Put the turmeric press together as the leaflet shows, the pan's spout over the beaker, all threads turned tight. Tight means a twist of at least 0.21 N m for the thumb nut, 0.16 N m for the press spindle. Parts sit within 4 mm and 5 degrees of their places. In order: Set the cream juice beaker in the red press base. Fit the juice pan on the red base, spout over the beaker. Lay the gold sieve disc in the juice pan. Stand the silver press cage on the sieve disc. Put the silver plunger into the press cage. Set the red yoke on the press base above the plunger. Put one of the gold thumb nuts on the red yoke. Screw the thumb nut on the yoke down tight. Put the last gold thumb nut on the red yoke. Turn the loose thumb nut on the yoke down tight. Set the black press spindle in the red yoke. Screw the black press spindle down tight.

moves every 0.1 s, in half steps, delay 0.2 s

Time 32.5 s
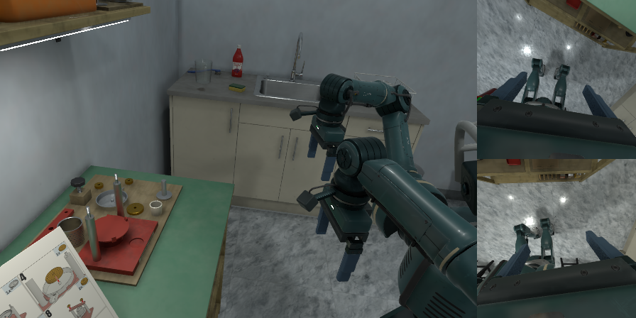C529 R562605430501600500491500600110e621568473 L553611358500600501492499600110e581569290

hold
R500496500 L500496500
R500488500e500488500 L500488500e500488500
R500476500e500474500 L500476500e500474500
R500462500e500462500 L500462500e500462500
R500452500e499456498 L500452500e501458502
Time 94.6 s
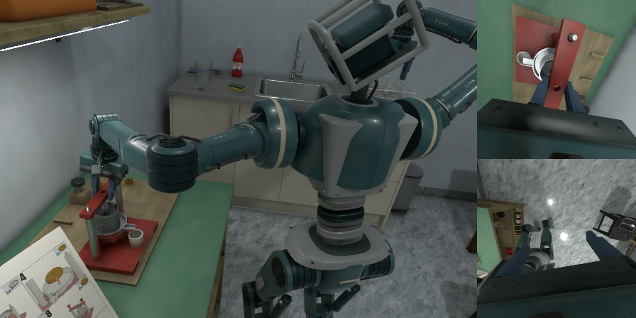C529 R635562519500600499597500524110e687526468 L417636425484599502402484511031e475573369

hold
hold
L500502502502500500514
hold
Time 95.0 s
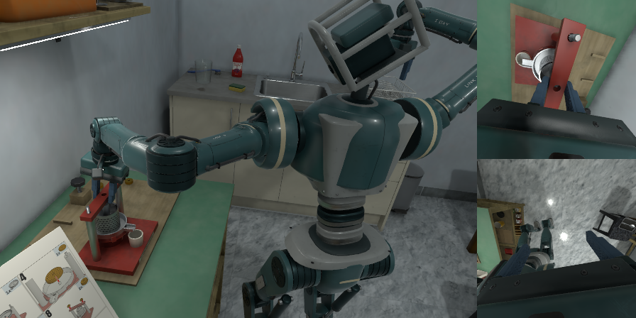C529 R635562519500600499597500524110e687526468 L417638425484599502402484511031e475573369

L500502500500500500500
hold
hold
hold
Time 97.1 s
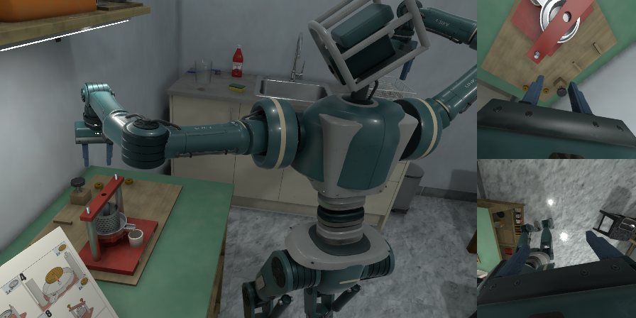C529 R636562519500600499597500524110e687526468 L404625452487599506412491454048e457573389

L453562593512442506500
L453566587512444508500
L455572583510446508500
L457576579510450508500
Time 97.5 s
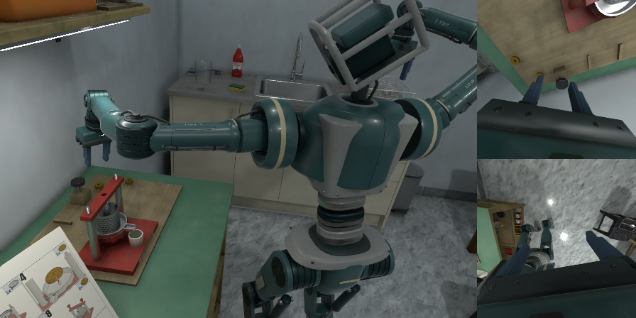C529 R636562519500600499597500524110e687526468 L394637472482598507440495420048e448579408

L461582573508456510500
L467588559506462510500e501538586
L475588546504470508500
L480568530502480506500
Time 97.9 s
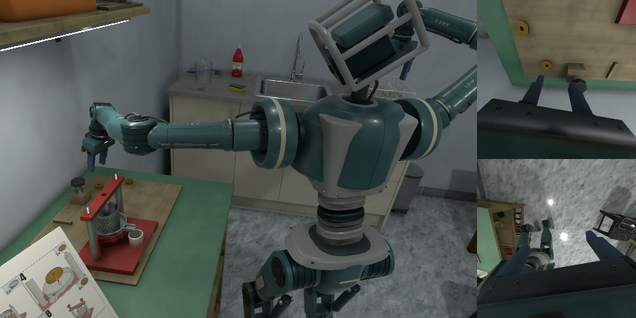C529 R636562519500600499597500524110e687526468 L386653488476597506473499404048e445588427

L490548514502490504500
L494522504
hold
hold
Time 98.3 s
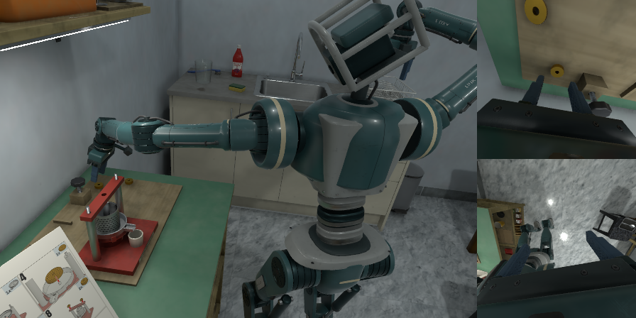C529 R636562519500600499597500524110e687526468 L382668496472596504489501401048e447595441

hold
hold
L498504498
L498512498
L500524500
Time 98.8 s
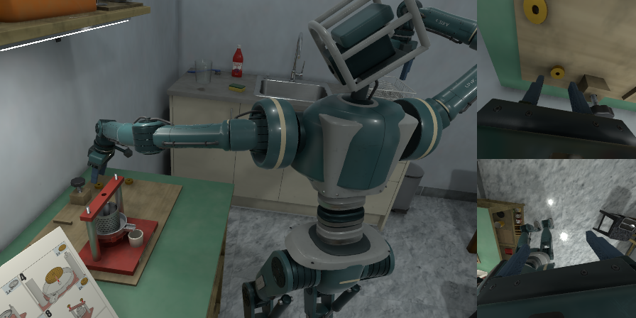C529 R636562519500600499597500524110e687526468 L382668496471596504489501401048e447595441

L500530500
L500534500
L500530500
L502522500
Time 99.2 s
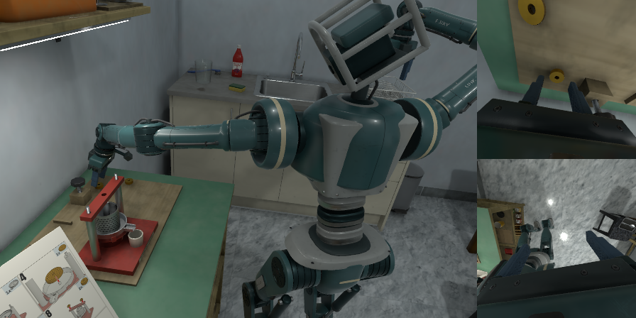C529 R636562519500600499597500524110e687526468 L381673495471596504489501401048e448597443

L500512500
L500506500
hold
hold
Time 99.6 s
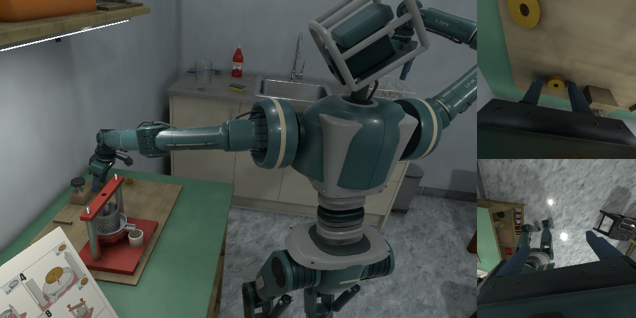C529 R636562519500600499597500524110e687526468 L381677495471596504489501401048e448600445

L500500500500500500471
hold
hold
hold
hold
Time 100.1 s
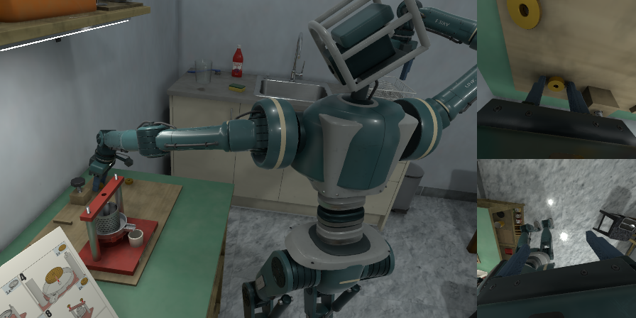C529 R636562519500600499597500524110e687526468 L381678495471596504489501401038e449600445

hold
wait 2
L500492500
L500480496500498500500
L504456486500492500500
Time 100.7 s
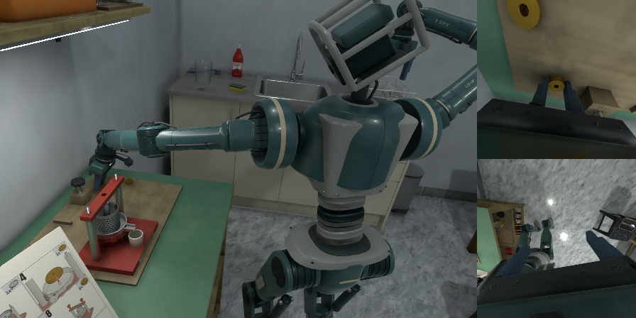C529 R636562519500600499597500524110e687526468 L381678495471596504489501401029e449600445

L508436474500486500500
L515422454500474500500
L521420438500464500500
L525422424498456500500
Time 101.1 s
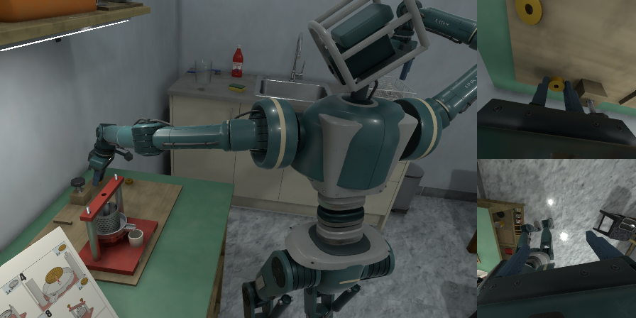C529 R636562519500600499597500524110e687526468 L382670493471596503494501400029e447595439

L529428416500452498500
L531434412500448498500
L531436409500446498500
L533438409500446498500
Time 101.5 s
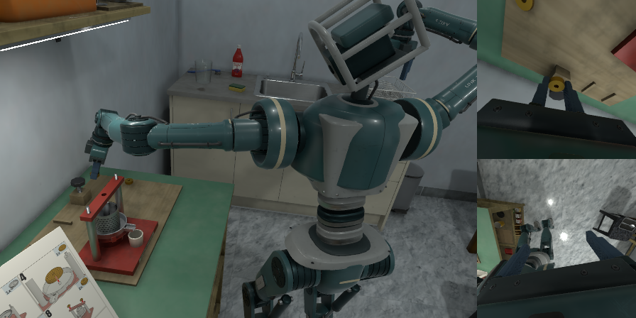C529 R636562519500600499597500524110e687526468 L387653478471596494523501403029e445586421

L534440405498446498500
L535442405498446498500e523478434
L535444405500444498500
L536448403500442498500
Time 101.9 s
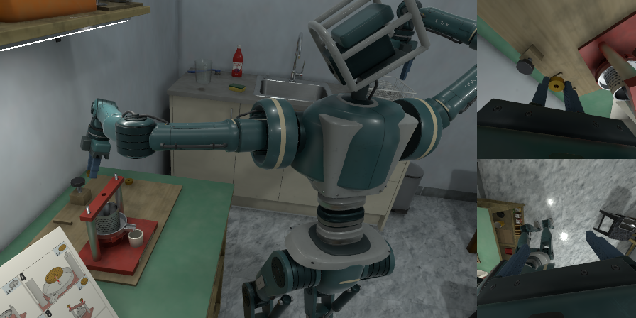C529 R636562519500600499597500524110e687526468 L394640459476596484558501419029e449579406

L536448401500442500500
L536452401500442500500e535480441
L536454401500442498500e537488443
L538460399500440498500e543474445
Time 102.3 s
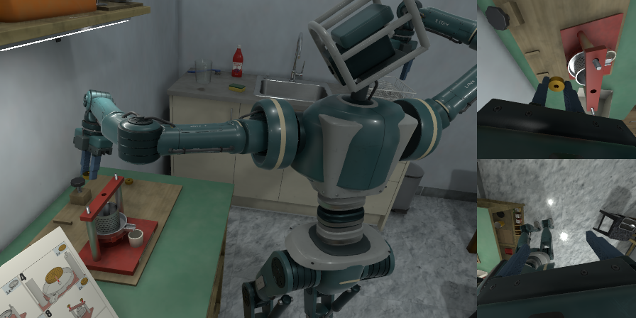C529 R636562519500600499597500524110e687526468 L402629438485596476586501448029e455574392

L540468399500440498500e547454451
L537480407500446498500e547450459
L531494422500452498500e541464467
L521506448500466500500e528484478
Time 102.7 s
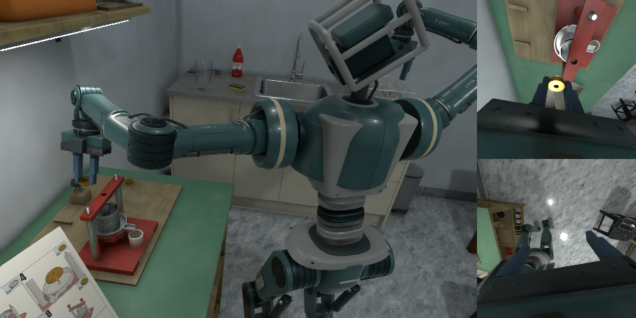C529 R635562519500600499597500524110e687526468 L410621418496596472599500489029e464568380

L512510470500482500500e514496488
L504508488500494500500e506502494
hold
hold
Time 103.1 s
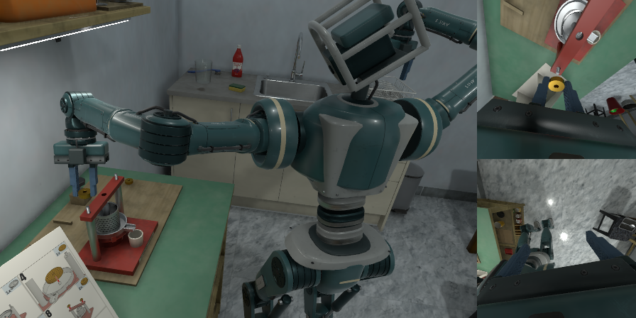C529 R636562519500600499597500524110e687526468 L415621406504596472599500514029e471563375

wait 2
L500504500
L502508500
L502516502
L500522502
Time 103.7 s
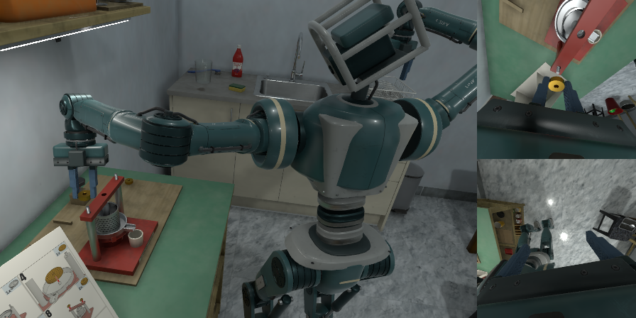C529 R636562519500600499597500524110e687526468 L415622405504596472599500515029e471563375

L500528500
L500530500
L500528500
L500522500
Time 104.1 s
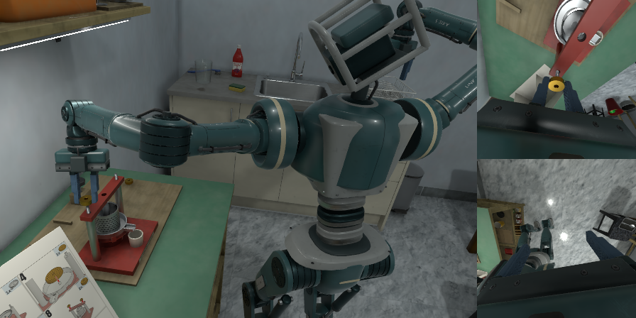C529 R636562519500600499597500524110e687526468 L415626405504596472599500515029e471564375

L500516500
L500510502
hold
hold
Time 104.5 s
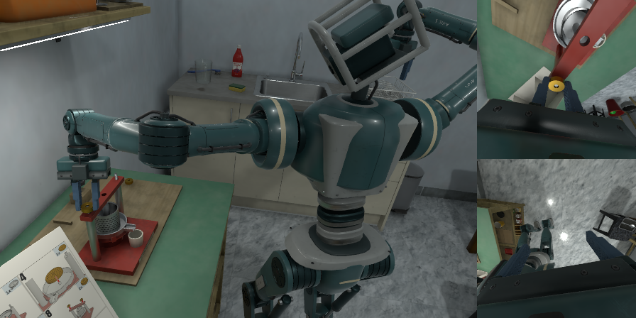C529 R636562519500600499597500524110e687526468 L415631405504596472599500515029e470565375

hold
L502506500500500500510
L502506500500500500508
L500504500
hold
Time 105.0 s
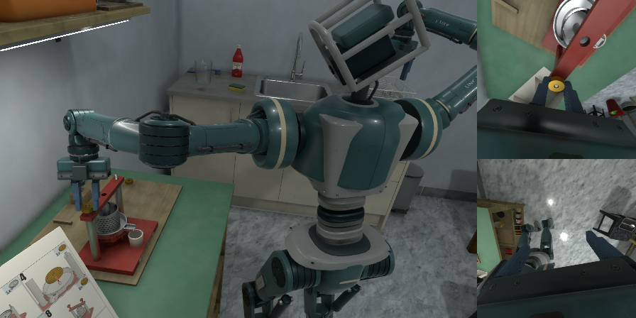C529 R636563519500600499597500524110e687526468 L415631405504596472599500515030e470565375

L500500502508500500500
L500502502524500504500e524518474
L498502500536498505500
L500502500540498505500
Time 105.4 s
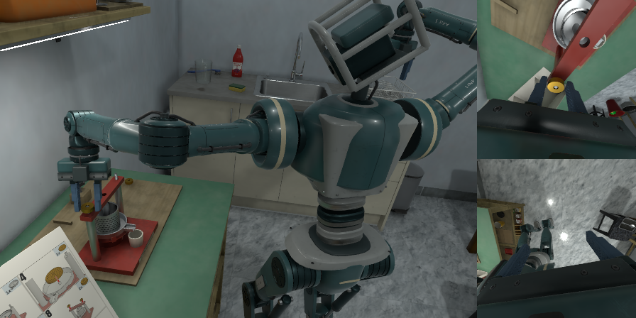C529 R636562519500600499597500524110e687526468 L415632406504596474599500514037e470565375

L500502500530484506500
L500500502516460504500
L500500500504440502500e504504496
L500500500500432500500
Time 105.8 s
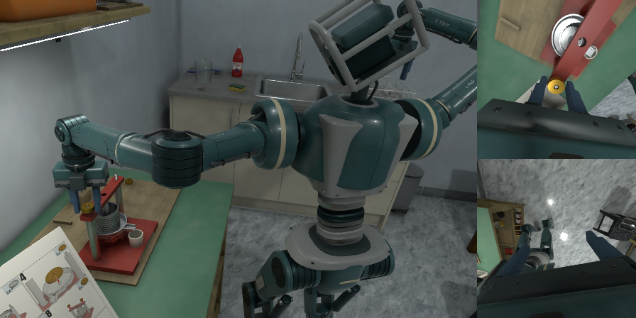C529 R636562519500600499597500524110e687526468 L415633406500600499598500519037e478570367

L500500500500446500500
L500500500500472500500
hold
hold
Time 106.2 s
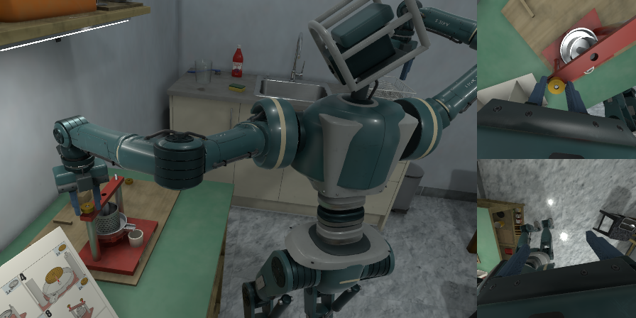C529 R636562519500600499597500524110e687526468 L415633406500600501581499558037e478570367

L500500500500502500482
hold
hold
hold
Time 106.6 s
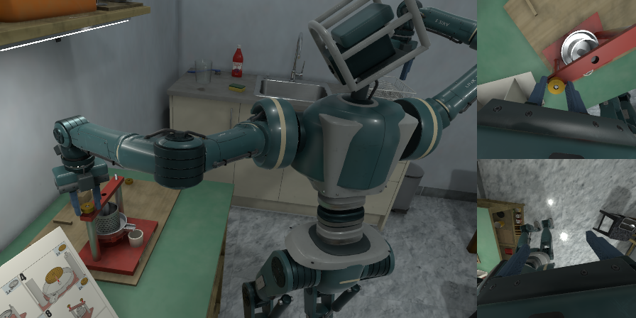C529 R636562519500600499597500524110e687526468 L415632406500600501580499561032e478569367

hold
hold
L500500500500524500500
L500500500500570500500e498508500
L500500500500602500500
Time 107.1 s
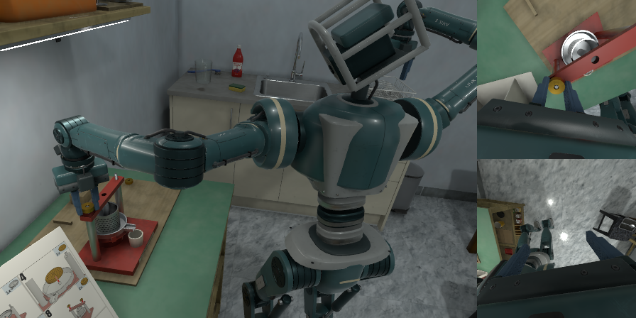C529 R636562519500600499597500524110e687526468 L415632406500600501580500561029e478569367

L500500500500614500500e500512498
L500500500500616500500
L500500500500616500500e500512498
L500500500500616500500
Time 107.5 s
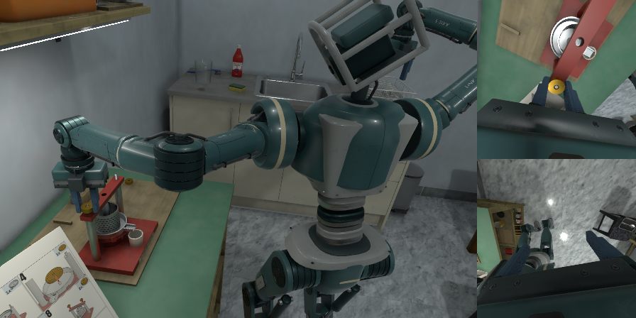C529 R636562519500600499597500524110e687526468 L415633406500600501600500502029e478571367

L500500500500616500500e500512498
L500500500500616500500
L500500500500616500500e498510500
L500500500500616500500
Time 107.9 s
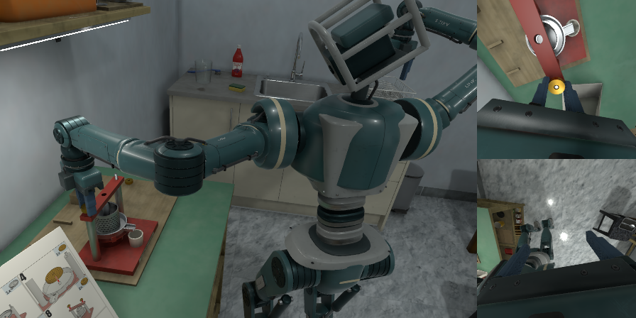C529 R636562519500600499597500524110e687526468 L415633406500600501568500427029e478573366

L498500500500616500500e498512500
L498500500500616500500
L498498500500616500500e502508498
L498498500500616500500
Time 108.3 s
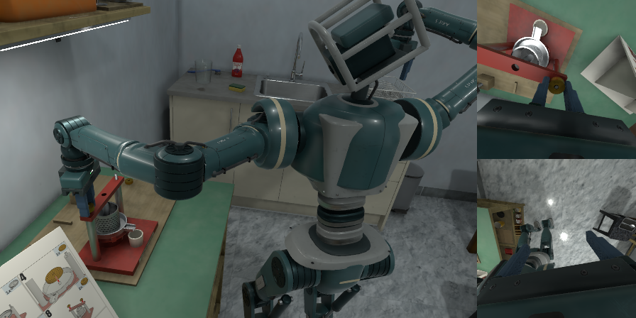C529 R636562519500600499597500524110e687526468 L415633406500600501491501400029e478575366

L498498502500614500500e502508498
L500498502500616500500
L500498502500616500500e500506500
L500498502500616500500
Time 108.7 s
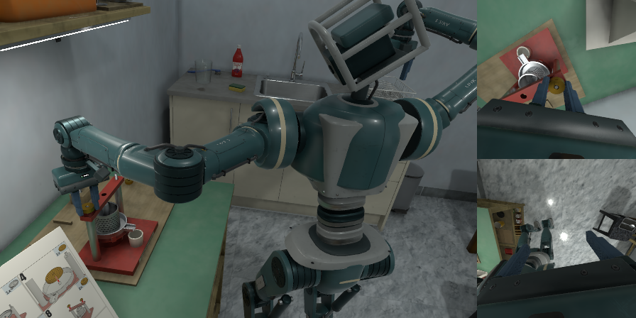C529 R636562519500600499597500524110e687526468 L415633405500600501420500440029e478576366

L500498502500616500500e496508502
L500498502500616500500
L500498502500616500500e496506502
L500498502500616500500
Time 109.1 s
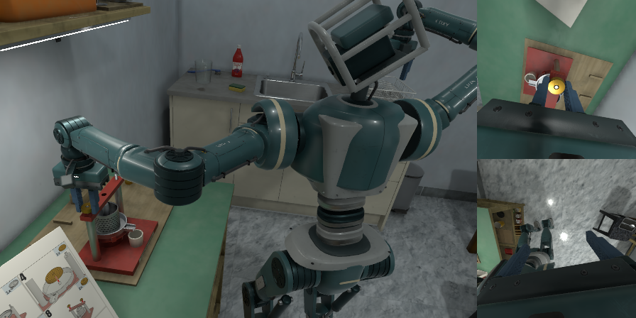C529 R635562519500600499597500524110e686526468 L415633405500600500402500519029e478577366

L500498502500616500500e496506502
L500498502500616500500
L500498502500616500500e496506502
L500498502500592500500
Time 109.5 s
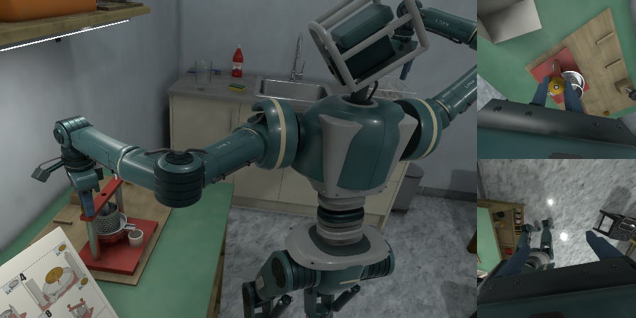C529 R635562519500600499597500524110e687526468 L415633406500600501448499586029e478578366

L500498502500546500500
hold
hold
L500498500500500500510
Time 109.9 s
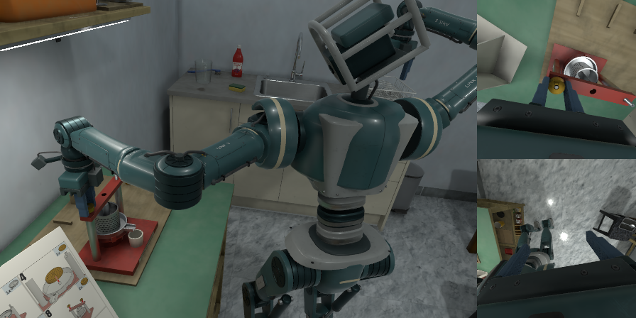C529 R636562519500600499597500524110e687526468 L415633406500600501508499600029e478579366

L500498500500500500508
L500498500
hold
L500500500500492500500
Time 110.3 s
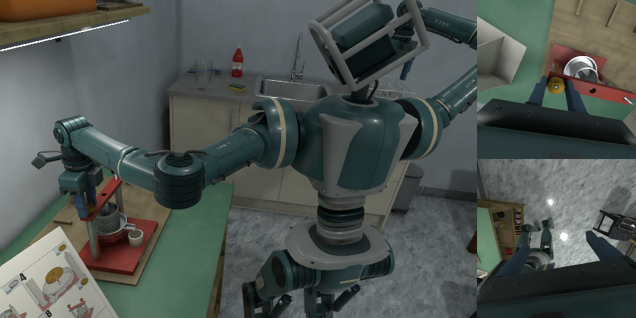C529 R636562519500600499597500524110e687526468 L415633406500600501508499600037e478579366

L500500500500454500500
L500500500500412500500e500500500
L500500500500392500500
L500500500500388500500e500500500
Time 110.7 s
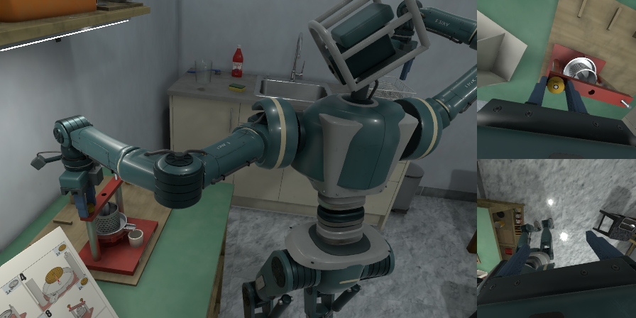C529 R636562519500600499597500524110e687526468 L415633406500600501495499600037e478578366

L500500500500386500500
L500500500500386500500e500500500
L500500498500386500500
L500500500500386500500
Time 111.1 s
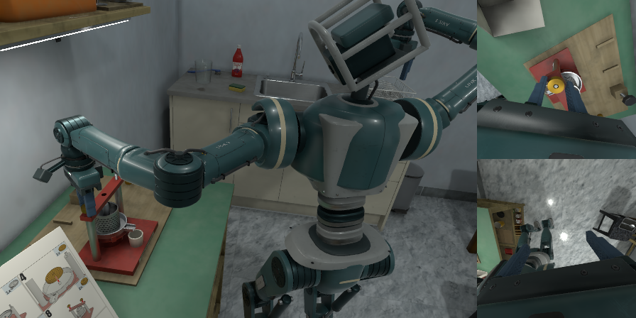C529 R636562519500600499597500524110e687526468 L415633406500600501425500566037e478578366

L500500500500386500500e500498500
L500500500500386500500
L500500500500386500500
L500500500500386500500e504494498
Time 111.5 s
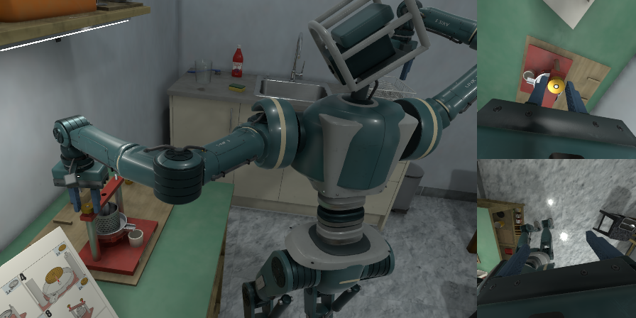C529 R636562519500600499597500524110e687526468 L415632406500600500401500490037e478577366

L500500500500386502500
L500500500500386500500e504498498
L500500500500386500500
L500500500500386500500e500498500
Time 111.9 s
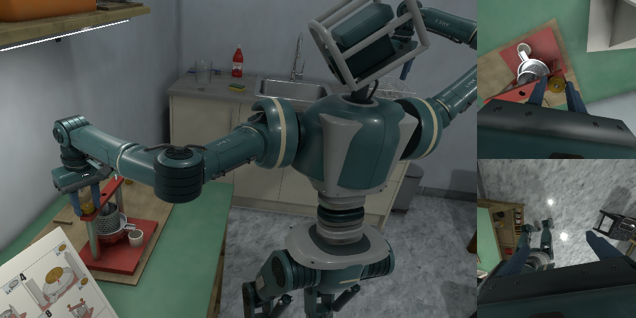C529 R636562519500600499597500524110e687526468 L415633406500600501440501420037e478576366

L500500500500386500500
L500502500500386500500
L500500500500386500500e498494502
L502500500500386500500
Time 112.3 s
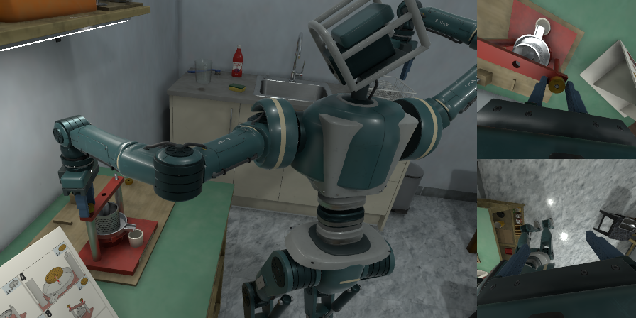C529 R636562519500600499597500524110e687526468 L415632406500600501518501402037e478575366

L500500500500388500500
L500500500500388500500e502492500
L500500500500386500500
L500500500500386500500e502492500
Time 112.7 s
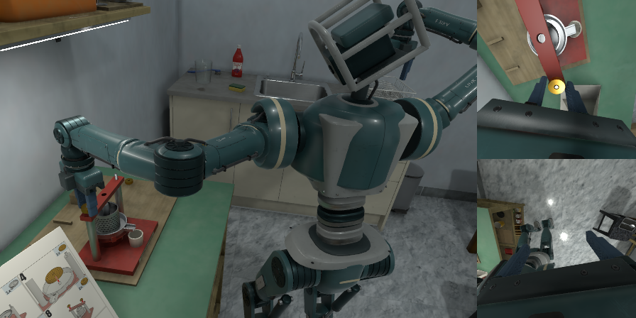C529 R636562519500600499597500524110e687526468 L415633406500600501584500446037e478572367

L500500500500386500500
L500500500500394500500e500490502
L500500500500432498500
L500500500500474500500
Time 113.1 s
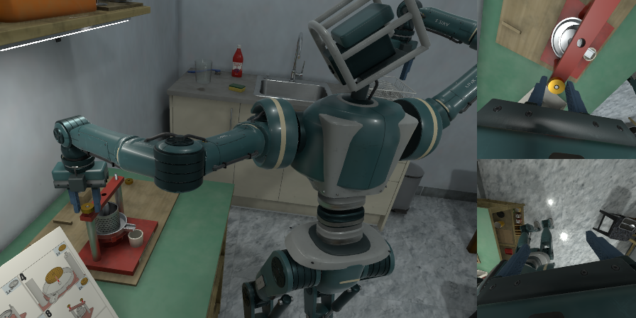C529 R636562519500600499597500524110e687526468 L415633406500600501597500526037e478571367

L500500500500496500500
L500500500500500500482
L500500500
hold
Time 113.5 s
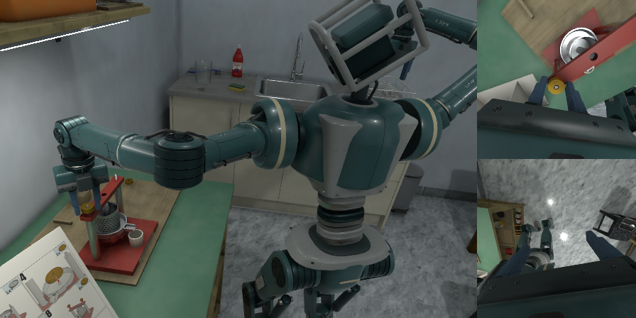C529 R636562519500600499597500524110e687526468 L415633406500600501584500553037e478570367

hold
L500500500500508500500
L500500500500546500500
L500500500500588500500e500510498
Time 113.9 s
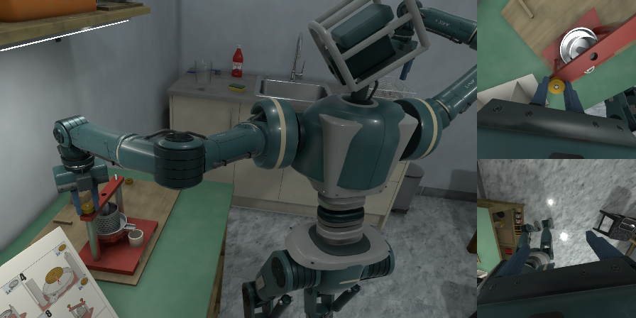C529 R636562519500600499597500524110e687526468 L415633406500600501584500554029e478570367

L500500500500612500500
L500500500500616500500e502516496
L500500500500616500500
L500500500500616500500e500512498
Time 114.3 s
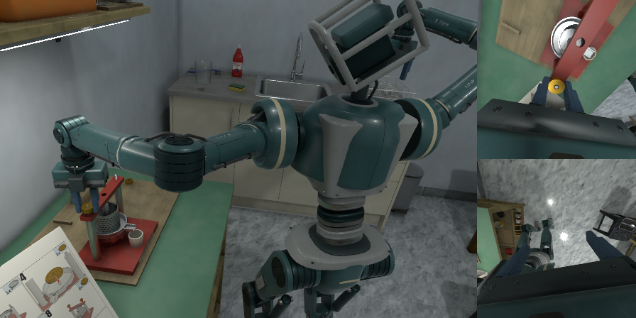C529 R636562519500600499597500524110e687526468 L415633406500600501600500504029e478571367

L500500500500616500500
L500500500500616500500e498510500
L500500500500616500500
L498500500500616500500e498512500
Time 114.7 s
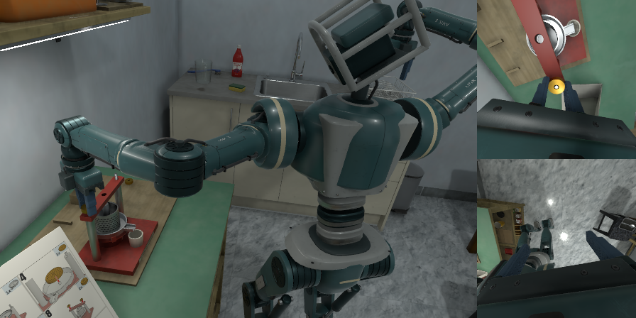C529 R636562519500600499597500524110e687526468 L415633406500600501569500428029e478573366

L498500500500614500500
L498498500500614500500e498510500
L498498500500616500500
L498498502500616500500e496508502
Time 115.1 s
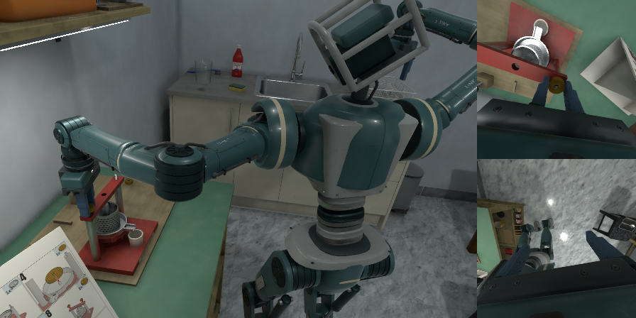C529 R636562519500600499597500524110e687526468 L415633406500600501493501400029e478575366

L498498502500616500500
L498498502500616500500e502508498
L500498502500616500500
L500498502500616500500e496506502
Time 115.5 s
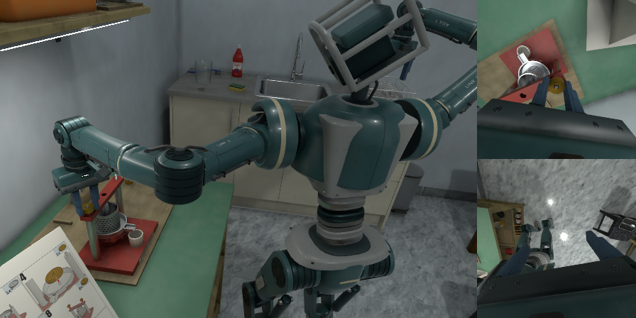C529 R636563519500600499597500524110e687526468 L415633405500600501422501438029e478577366

L500498502500616500500
L500498502500616500500e500504500
L500498502500616500500
L500498502500616500500e496508502
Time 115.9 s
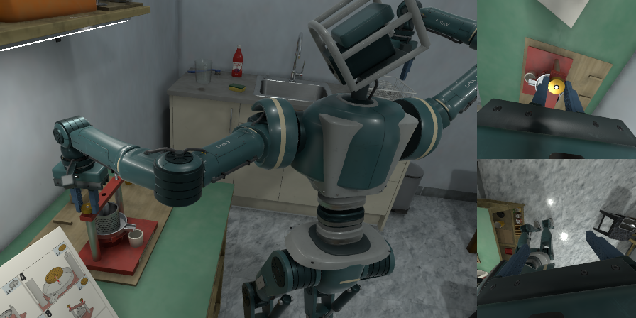C529 R636562519500600499597500524110e687526468 L415633405500600501401500517029e478578366

L500498502500616500500
L500498502500616500500e496506502
L500498502500616500500
L500498502500610500500e500504500
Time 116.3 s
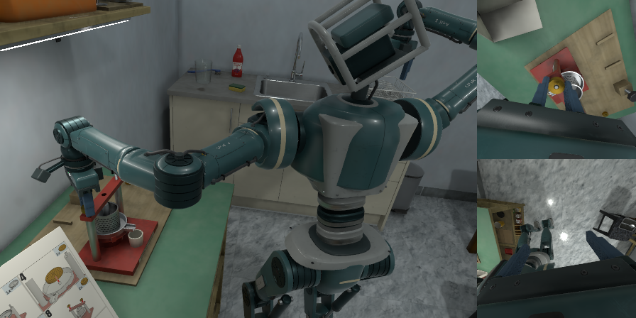C529 R635562519500600499597500524110e687526468 L415633406500600501446499584029e478579366

L500498500500570500500
L500498500500526500500
L500498500500504500500
hold
